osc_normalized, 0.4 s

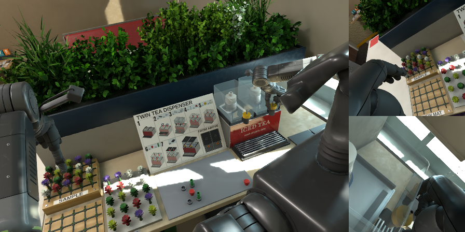R 473 -439 1017, 0 -1 -100, -11 -99 1, 23, tips 12 21 124, 19 73 125, 7 45 69, -10 41 62, -22 41 56. L 378 463 1313, 0 0 -100, -100 0 0, 96, tips 15 12 123, 21 -106 124, 4 -106 125, -13 -107 122, -28 -104 102. Base. Camera -143 393 1670, 74 -36 -56, -51 -85 -13

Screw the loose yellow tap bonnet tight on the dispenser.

[-0.006, -0.001, 0.002, 0.000, 0.000, 0.000, 1.00, -0.009, 0.100, -0.001, 0.017, -0.098, -0.011, 0.000, 0.000, 0.000, 0.000, 0.000, 0.000, 0.000, 0.000, 0.000, -0.008, -0.001, 0.003, 0.000, 0.000, 0.000, -1.00, 0.000, 0.000, 0.000, 0.000, 0.000, 0.000, 0.000, 0.000, 0.000, 0.000, 0.000, 0.000, 0.000, 0.000, 0.000, 0.000, 0.000, 0.000]
